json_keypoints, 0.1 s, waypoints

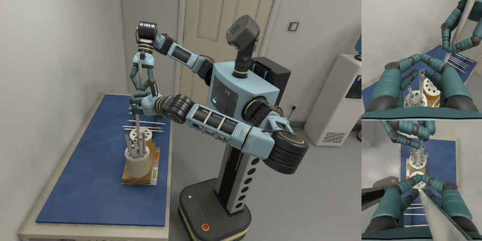R 480 -65 371, 27 42 -86, 92 -37 11, 0, tips 18 -6 131, 19 7 131, -19 13 132, -19 -13 132. L 522 35 370, 41 -86 -31, -90 -43 0, 0, tips 19 4 131, 19 -9 131, -19 -13 131, -19 13 131. Base. Camera 668 727 795, -35 -73 -58, -92 39 7
{"right": {"points": [447.0, -115.9, 474.4, 470.7, -61.5, 369.6, 489.1, -69.0, 371.7], "thumb": [18.5, -6.4, 130.9], "index": [18.6, 6.7, 131.0], "middle": [-18.6, 12.7, 131.7], "ring": [-18.6, -12.8, 131.7]}, "left": {"points": [473.2, 138.2, 406.5, 512.9, 30.6, 369.8, 531.0, 39.1, 369.8], "thumb": [18.6, 4.4, 131.0], "index": [18.6, -8.6, 131.2], "middle": [-18.6, -13.1, 131.4], "ring": [-18.6, 13.0, 131.1]}, "base": [0.0, 0.0, 0.000]}

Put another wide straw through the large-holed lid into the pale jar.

{"right": {"points": [447.3, -117.2, 474.9, 470.5, -62.4, 370.2, 489.4, -70.0, 372.5], "thumb": [18.5, -4.3, 130.3], "index": [18.6, 3.4, 129.7], "middle": [-18.6, 7.4, 130.0], "ring": [-18.6, -7.4, 130.0]}, "left": {"points": [474.1, 137.8, 392.8, 513.8, 30.3, 356.1, 531.9, 38.8, 356.0], "thumb": [18.5, 1.9, 130.1], "index": [18.6, -5.3, 129.5], "middle": [-18.6, -8.9, 129.4], "ring": [-18.6, 9.8, 129.3]}, "base": [0.3, 0.5, 0.000]}
